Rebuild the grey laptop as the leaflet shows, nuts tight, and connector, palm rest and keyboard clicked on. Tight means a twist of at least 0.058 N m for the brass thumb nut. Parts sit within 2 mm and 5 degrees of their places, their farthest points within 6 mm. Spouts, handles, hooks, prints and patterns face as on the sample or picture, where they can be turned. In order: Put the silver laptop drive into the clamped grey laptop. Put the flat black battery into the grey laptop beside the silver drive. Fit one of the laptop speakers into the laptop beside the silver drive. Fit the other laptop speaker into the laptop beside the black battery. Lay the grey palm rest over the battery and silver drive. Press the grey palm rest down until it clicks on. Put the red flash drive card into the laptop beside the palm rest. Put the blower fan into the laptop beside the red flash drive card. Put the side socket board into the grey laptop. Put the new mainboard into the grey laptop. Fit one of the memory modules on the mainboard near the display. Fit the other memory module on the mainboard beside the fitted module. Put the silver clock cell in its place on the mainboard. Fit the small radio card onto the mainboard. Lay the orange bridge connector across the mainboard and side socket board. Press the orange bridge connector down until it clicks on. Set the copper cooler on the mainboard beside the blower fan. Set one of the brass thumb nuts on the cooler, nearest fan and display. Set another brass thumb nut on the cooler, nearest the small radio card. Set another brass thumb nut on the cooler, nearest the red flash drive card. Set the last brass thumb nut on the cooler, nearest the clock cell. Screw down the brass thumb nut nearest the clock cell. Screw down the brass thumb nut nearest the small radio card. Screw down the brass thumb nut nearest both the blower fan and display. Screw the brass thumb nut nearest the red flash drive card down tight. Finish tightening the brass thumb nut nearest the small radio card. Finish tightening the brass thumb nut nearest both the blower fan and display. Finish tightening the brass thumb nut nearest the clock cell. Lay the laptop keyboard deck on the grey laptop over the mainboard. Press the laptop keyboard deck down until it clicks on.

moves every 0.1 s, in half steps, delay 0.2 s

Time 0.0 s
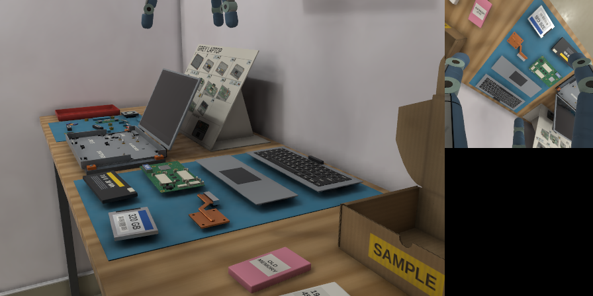C516 R490498435500600501439499579142t500418647i571541647m429541647e431440370

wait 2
B500502500
B500505499
B501507498
B501509498
B501511498
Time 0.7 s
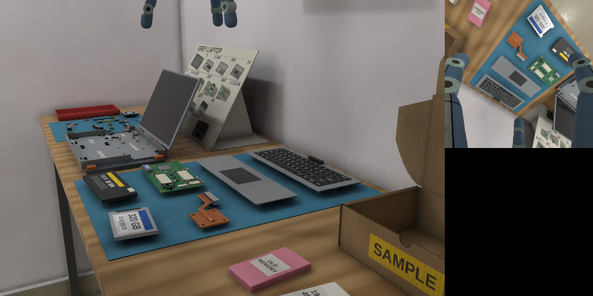C516 R490498436500600501439499579142t500418647i571541647m429541647e430440372

B501513498
B501515497
B502517497
B502519496
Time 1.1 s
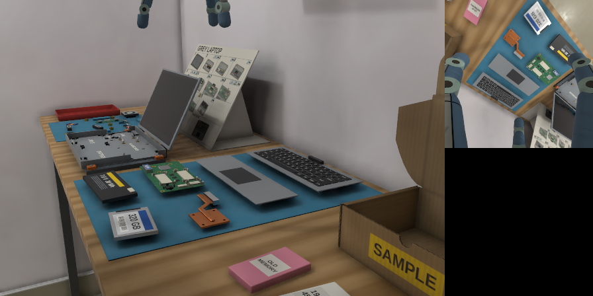C516 R487498440500600501440499580142t500418647i571541647m429541647e427440376

B502521496
B502523496
B502525495
B502526495
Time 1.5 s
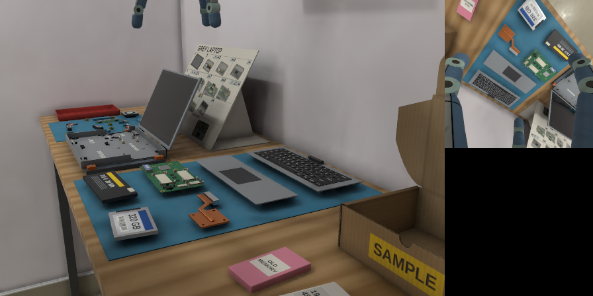C516 R483498447500600501440499580142t500418647i571541647m429541647e422440384

B503528494
B503529494
B503530494
B503532494
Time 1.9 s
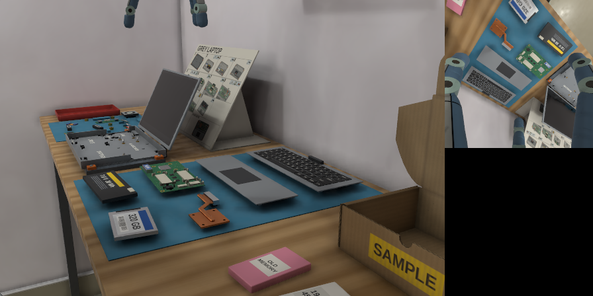C516 R478498457500600501442499581142t500418647i571541647m429541647e416440394

B503534494
B503535493
B503536493
B504537493
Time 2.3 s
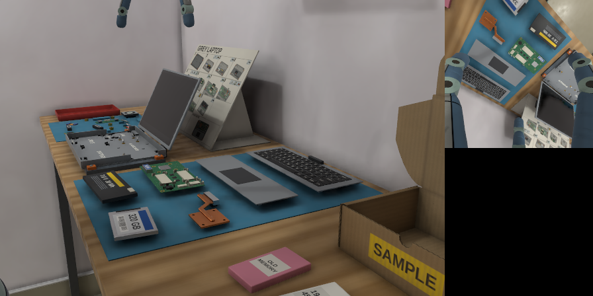C516 R472498468500600501443499582142t500418647i571541647m429541647e409440407

B504537493
B503538493
B503539492
B504539492
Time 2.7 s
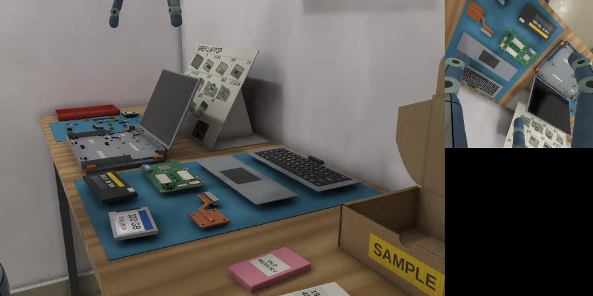C516 R466498481500600501445499584142t500418647i571541647m429541647e401440421

B504540492
B504540492
B504541492
B504540492
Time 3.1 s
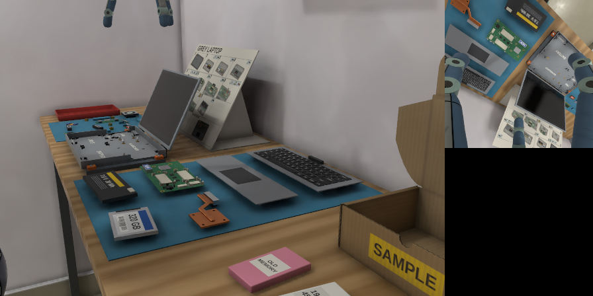C516 R459498494500600501447499585142t500418647i571541647m429541647e393440436

B504540492
B504540493
B504540493
B503539492
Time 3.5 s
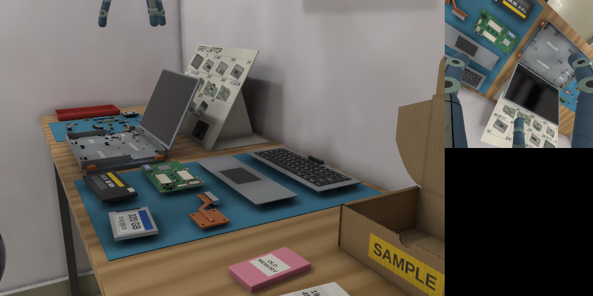C516 R453498508500600501449499586142t500418647i571541647m429541647e385440452

B503539492
B504538493
B504537493
B503536493
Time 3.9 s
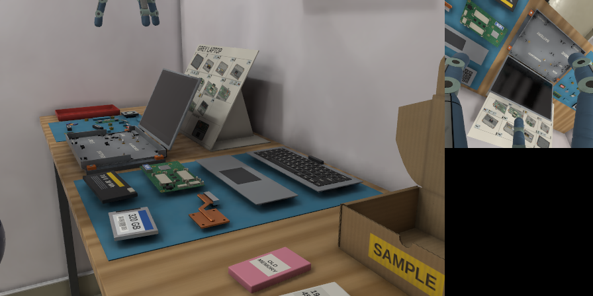C516 R447498522500600501451499587142t500418647i571541647m429541647e378440467

B503536493
B503534493
B503532494
B503531494
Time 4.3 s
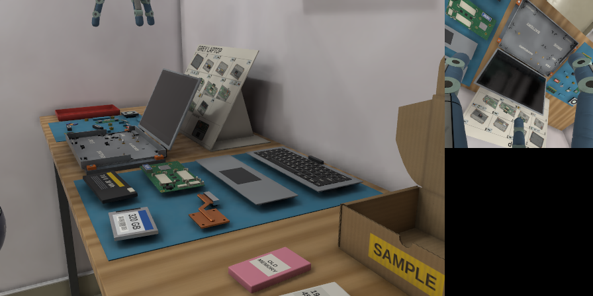C516 R442498535500600501453499588142t500418647i571541647m429541647e372440482

B503530494
B503529494
B502527495
B502525495
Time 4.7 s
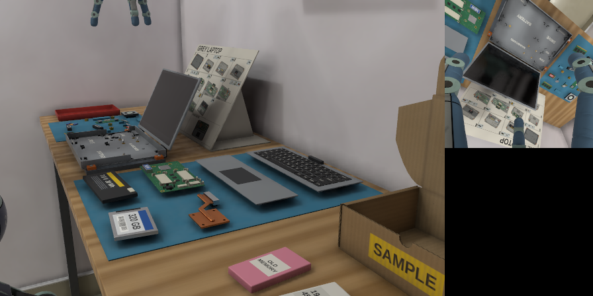C516 R438498546500600501455499589142t500418647i571541647m429541647e367440494

B502523496
B502521496
B502520496
B502518496
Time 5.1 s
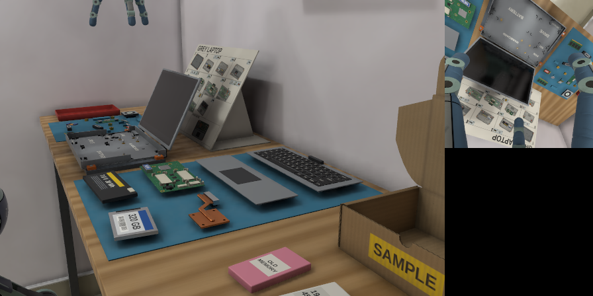C516 R435498554500600501456499590142t500418647i571541647m429541647e363440503

B502515497
B501513498
B501512498
B501510498
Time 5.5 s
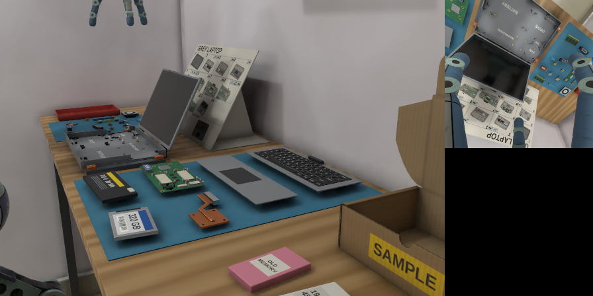C516 R433498560500600501457499590142t500418647i571541647m429541647e361440510

B501507498
B500505499
B500503500
hold
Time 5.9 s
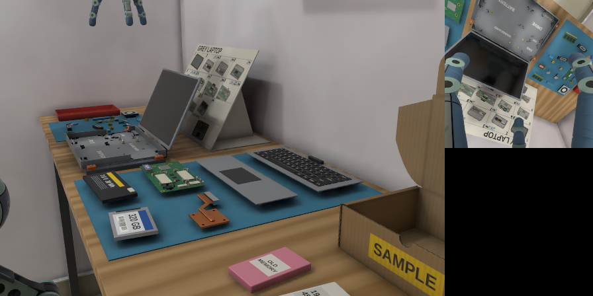C516 R432498563500600501457499590142t500418647i571541647m429541647e360440513

hold
hold
hold
hold
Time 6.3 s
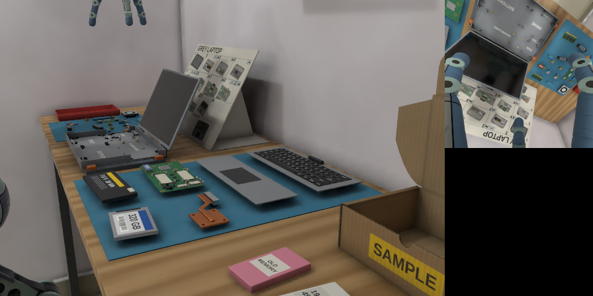C516 R432498563500600501457499590142t500418647i571541647m429541647e360440513

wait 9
R503506489
R505512476t500505500i495497500m505497500
R509520457t500512500i490494500m510494500
R514528438500502500500t500511500i490494500m510494500
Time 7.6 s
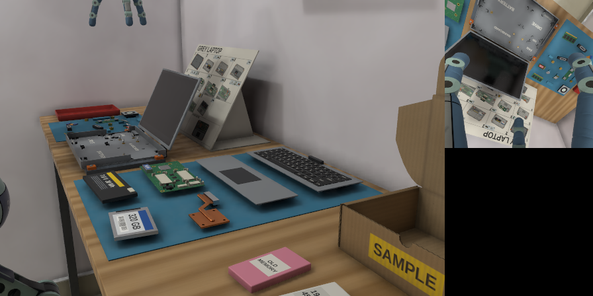C516 R432499562500600501457499590142t500418647i571541647m429541647e359440513

R518538421t500509499i491495499m509495499
R519544412t500506500i491495500m509495500
R518544407500502500500t500505500i490495500m510495500
R520544406t500506500i496498500m504498500
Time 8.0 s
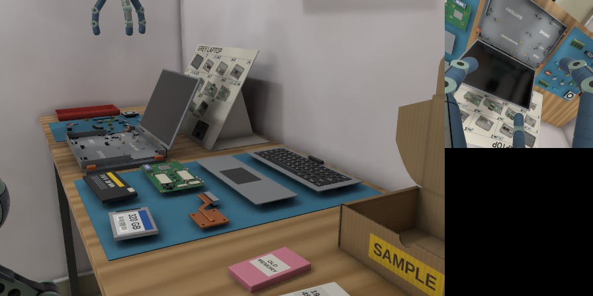C516 R436506547500600501458499591118t500432647i558533647m442533647e355439510

R521544405497502500500t500507500i496498500m504498500
R521544407497502500500t500502500i496497500m504497500
R521546407497502500500t500512501i478487498m522487498
R521544410t500502500i499500500m501499500
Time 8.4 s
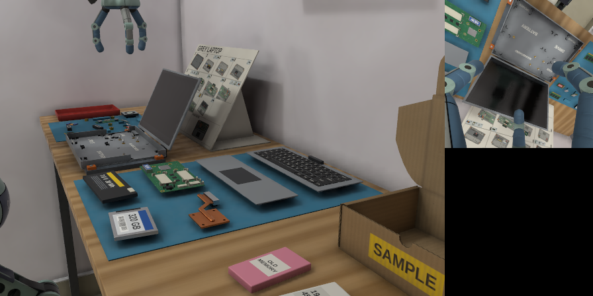C516 R440516526500600501460499591102t500440647i551530647m449530647e355439510

R522544409499502499500t500507500i495497500m505497500
R523546406t500497499i510506500m490506500
R523546406497502500500
R521546407497502500500
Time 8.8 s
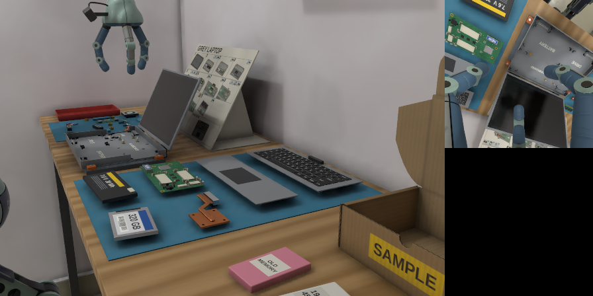C516 R445526505500600501461499592085t500446647i542525647m458524647e362440510

R521544407t500499500
R524544408499502499500
R523546406499504499500
R524546405
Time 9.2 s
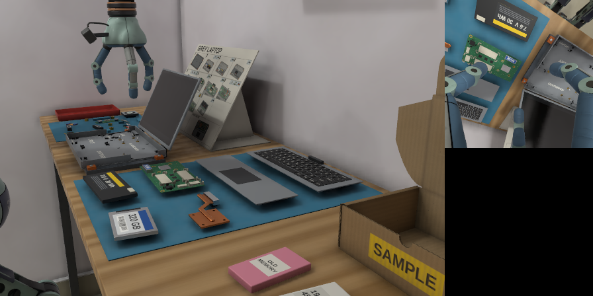C516 R449536485500600501462499592097t500443647i549528647m451528646e372443506

R522544409499502501500
R523546406
R523546406499502499500
R523544406
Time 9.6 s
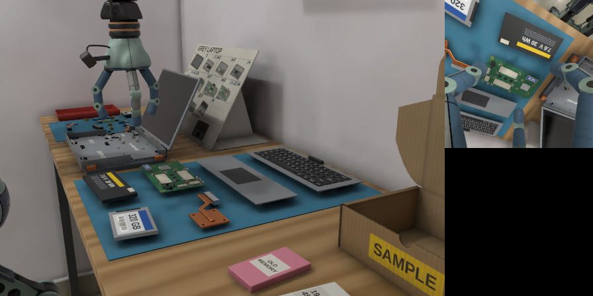C516 R454546464500600501464499593098t500443647i549528646m451528646e384448497

R523544406497502500500
R523546406
R522546409499502499500
R521544413499502499500
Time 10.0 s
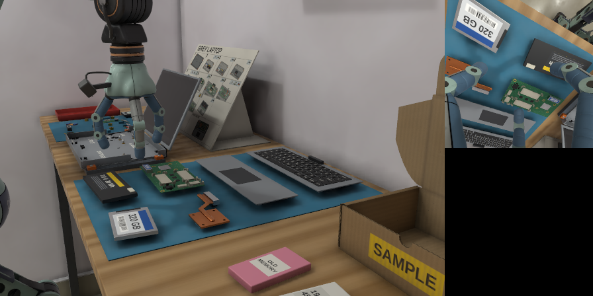C516 R459556443500600501465499594098t500443647i549528646m451528646e395457485

R519538426
R515534440499502499500
R509524462
R505516479
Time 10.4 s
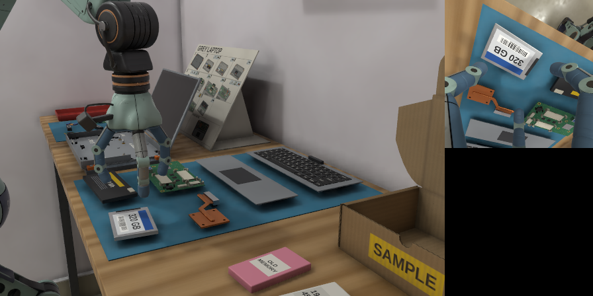C516 R463565425500600501466499594098t500443647i549528646m451528646e402466473

R503506492
hold
R499500501
hold
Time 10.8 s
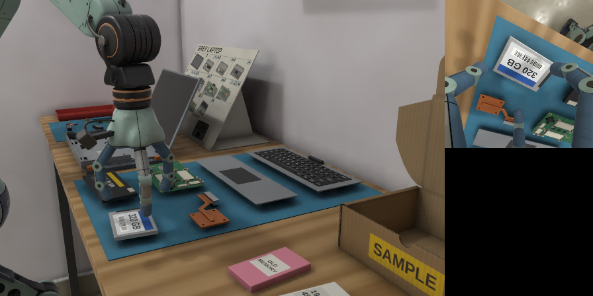C516 R464568420500600500467500594098t500443647i549528646m451528646e403468471

R500502500
R497508497
R493518495
R488530492500502500500
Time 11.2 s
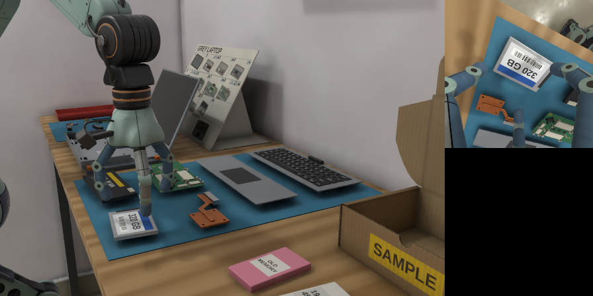C516 R464568420501600500467500594098t500443647i549528646m451528646e403469471

R486536491
R489536494
R493532495
R496522498
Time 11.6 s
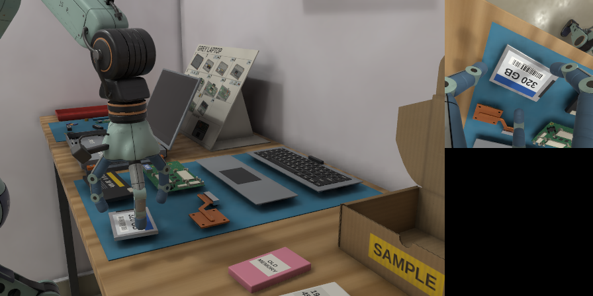C516 R461575419500600500468500595098t500443647i549528646m451528646e404470469

R499514499
hold
hold
hold
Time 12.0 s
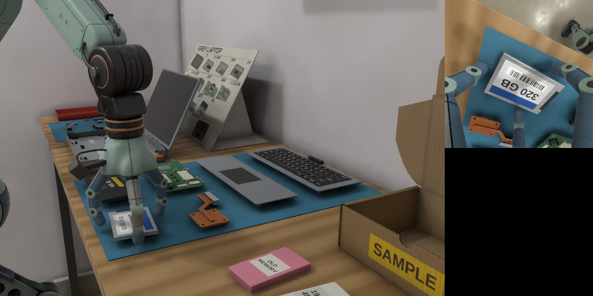C516 R461579418500600500468500595098t500443647i549528646m451528646e405472468

Rt500506500i496497500m505497500
hold
Ri496497500
Rt500503500i495498500m504497500
Rt500504500i495498500m504497500
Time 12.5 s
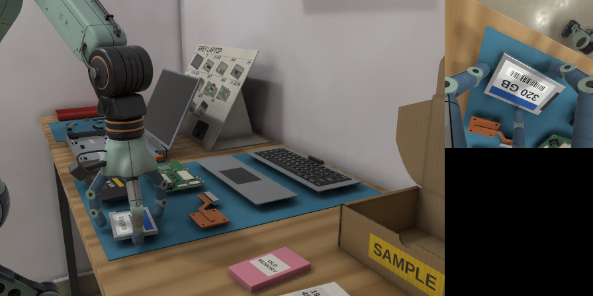C516 R461579418500600500468500595089t500448647i546526646m455526646e404472468

Rt500504500i495498500m504497500
Rt500505500i496497500m505498500
Rt500501500i500499500m500501500
Rt500504500i495497500m506497500
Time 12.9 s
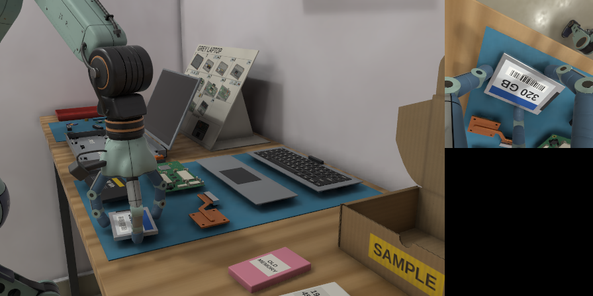C516 R461579418500600500468500595080t500452647i542524647m458524647e404472468

Rt500508499i488494499m511493499
Rt500512498i484492497m516491497
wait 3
R500496500
R500492503i485493497
R497486508
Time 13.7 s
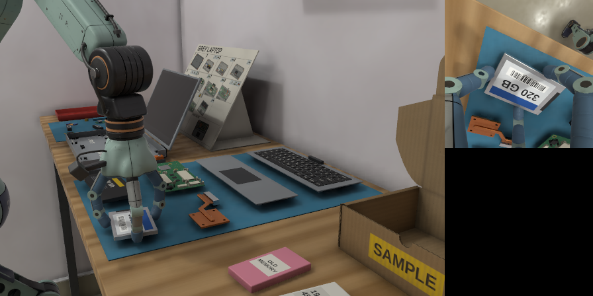C516 R461579418500600500468500595076t500454646i540523647m459522647e404472468

R492480518
R484472536
R478464556
R470462574501498501500
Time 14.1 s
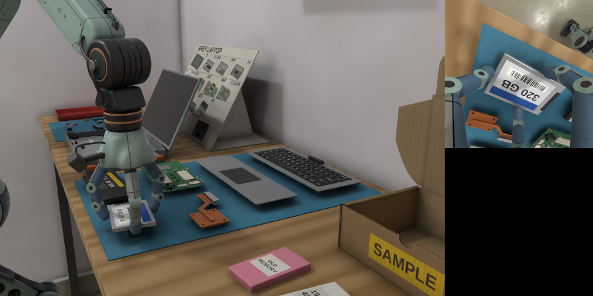C516 R459575422501600500468500595076t500454646i540523647m459522647e402467472

R464464585
R461470593500496500500
R459476597
R457484599501498501500
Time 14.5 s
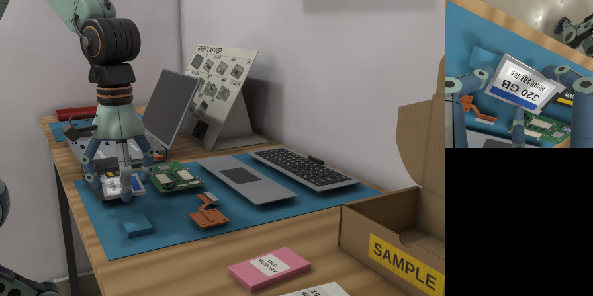C516 R452567440501600500466501594076t500454646i540523646m459522647e393456485

R459492597501498501500
R460498599501496501500
R459500600
R459500597501498501500i485494497m516493497
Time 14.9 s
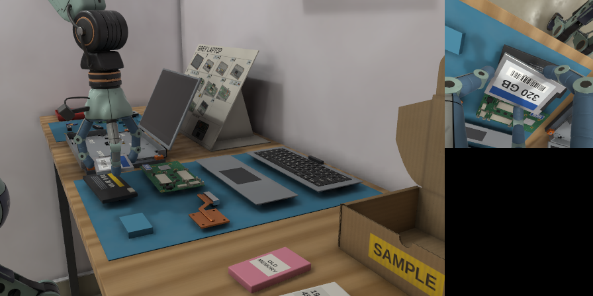C516 R442565463501600499464501593076t500454646i540523646m459522647e383448497

R459500597501498501500
R459500597501496501500
R459500597
R459498597
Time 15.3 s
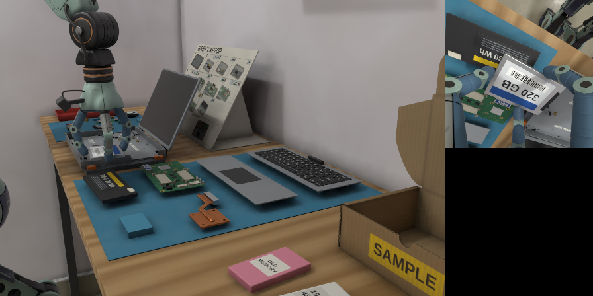C516 R433565485500600499462501593076t500454646i540523646m459523647e373443506

R459498600503498500500
R459500600503496500500
R459500600
R460500599500498500500
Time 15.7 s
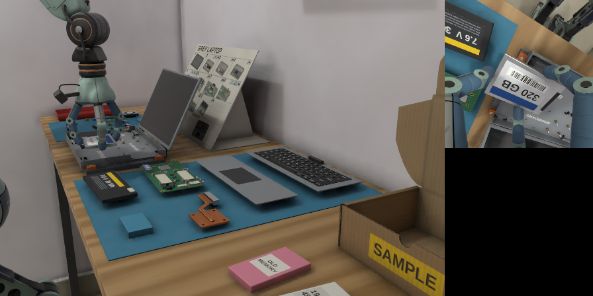C516 R424565506500600500460501592076t500454646i540523646m459523647e363440511

R460502599501496501500
R460504599
R459508600501498501500
R462512597
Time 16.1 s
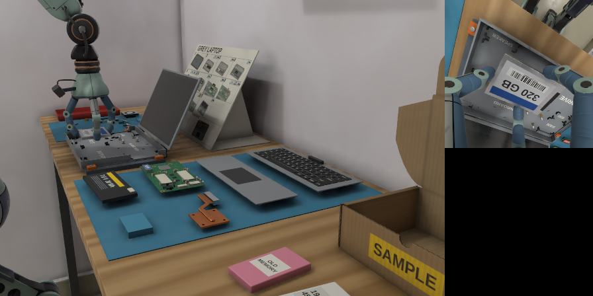C516 R415566528500600499458501591076t500454646i540523646m459523647e358439511

R465516592503498500500
R471518578503498500500t500509499i484494497m516494497
R478516558
R487512536503498500500
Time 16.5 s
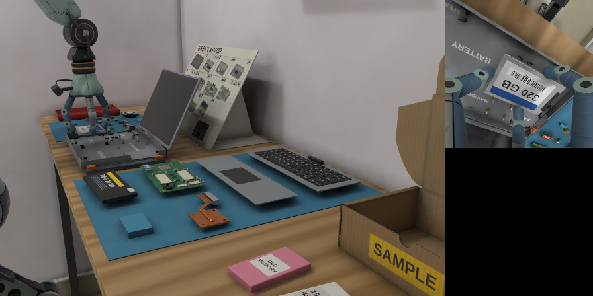C516 R407569547500600499457501590076t500454646i540523646m459523647e361440514

R495508518
R498506507
hold
hold
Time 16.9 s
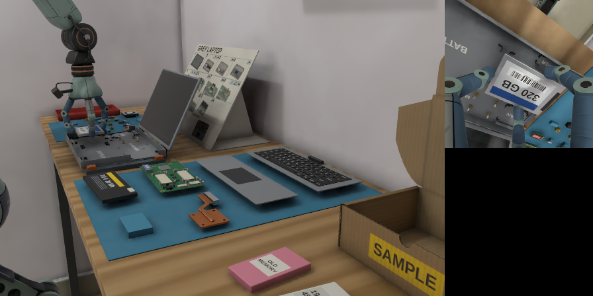C516 R405571553500600500456500590076t500455646i540524646m459523647e363441516

hold
R500500503
R501504504
R502508509501500501500
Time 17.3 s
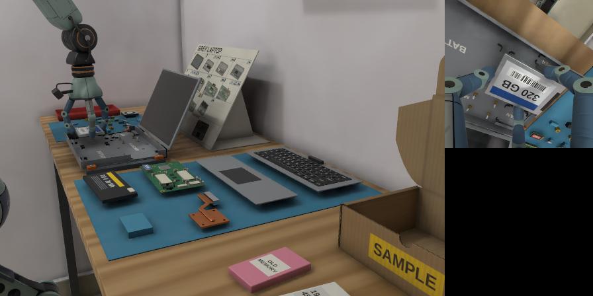C516 R405571553500600500456500590076t500455646i540524646m459523647e363441516

R502512509
R503514506
R500516503
R499512501
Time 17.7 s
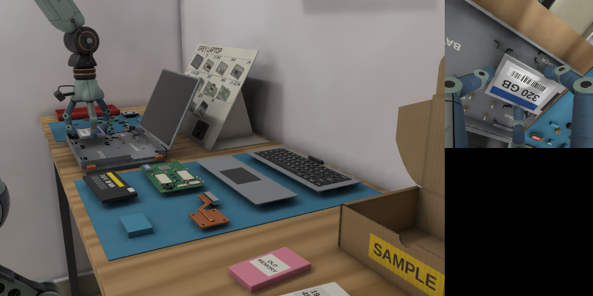C516 R405574554500600501456499590076t500455646i540524646m459523647e366442519

R500508500
hold
hold
R500500500
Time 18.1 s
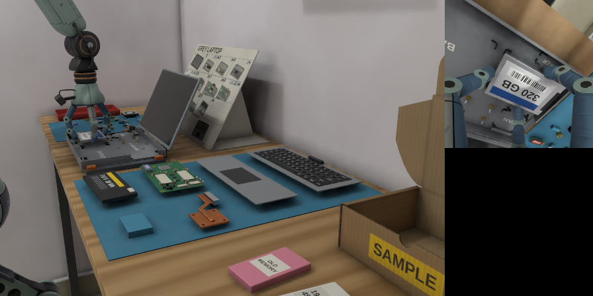C516 R405576555500600501456499590076t500455646i540524646m459523647e367443520

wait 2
R500502500
R500504500i483495497m517494497
R500504500500502500500
R500506500
R500506500
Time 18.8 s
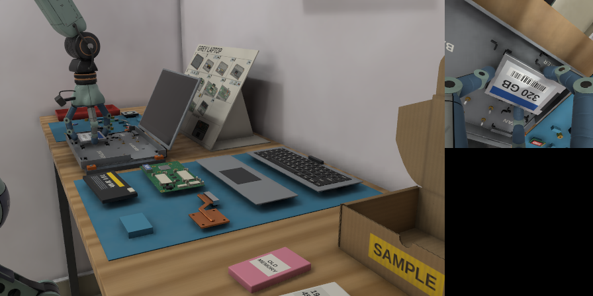C516 R405577555500600501457499590076t500455646i540524646m459523647e368443520

R500498500
hold
R500500500
hold
